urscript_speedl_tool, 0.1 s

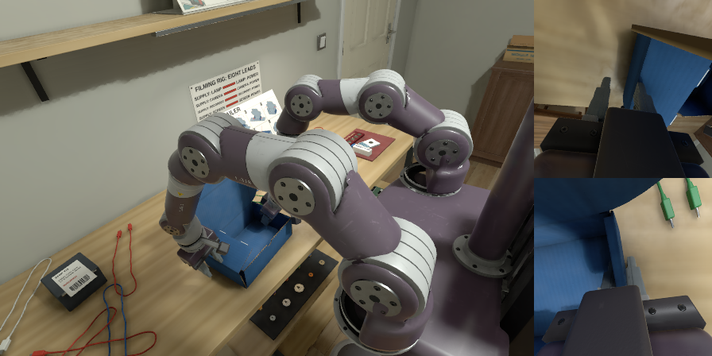R -64 728 762, -33 90 29, 58 -5 81, 15. L -211 657 522, 13 98 17, 57 -21 79, 38. Base. Camera 751, -5 58 81, 100 9 0

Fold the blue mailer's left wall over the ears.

speedl(in_tool([0.000, 0.000, 0.000, 0.00, 0.00, 0.00]), a=5) # right
rq_move(255) # right
speedl(in_tool([-0.003, 0.104, 0.030, 0.00, 0.00, 0.00]), a=5) # left
rq_move(98) # left
set_base([0.000, 0.000, 0.00])
